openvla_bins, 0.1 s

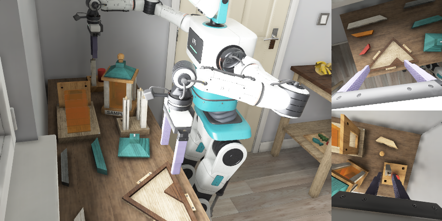R -377 -296 1675, -9 87 49, -33 -49 80, 40. L 13 131 947, -13 87 48, -22 -50 84, 128. Base. Camera 816, 8 -87 -49

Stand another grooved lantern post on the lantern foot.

145 128 123 128 128 128 79 128 128 128 128 128 128 255 128 128 128
